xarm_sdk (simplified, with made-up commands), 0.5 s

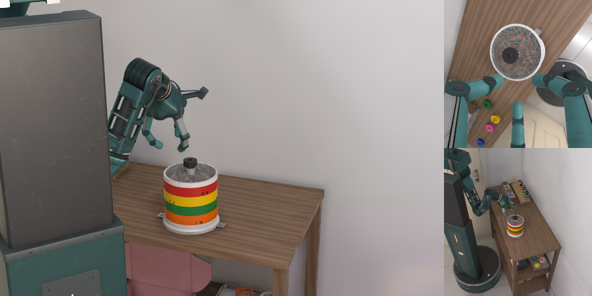R 100 -359 243, 19 -25 -95, -60 74 -31, 48, tips 0 -33 152, 28 16 153, -28 16 152. Base. Camera -1288 316 830, 80 -47 -37, -50 -86 0
arm.set_servo_cartesian([100.1, -358.6, 243.2, -161.8, -0.2, -141.1])
arm.set_gripper_position(276)
arm.move_thumb(0.0, -32.7, 152.0)
arm.move_index(27.7, 16.0, 152.6)
arm.move_middle(-27.9, 16.1, 152.2)
base.move(0.0, 0.0, 0.0)

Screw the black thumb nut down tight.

finish()
